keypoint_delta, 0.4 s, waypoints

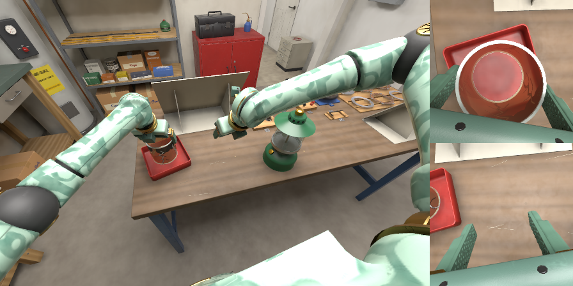R 40 403 426, -22 84 50, 91 0 41, 71. L -211 460 444, 1 93 36, 100 0 -3, 103. Base. Head -20 47. Camera 1445, 0 73 68, 100 0 0

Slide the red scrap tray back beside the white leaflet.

R500500500 L499531499491500502511500501 B500500500 E501500
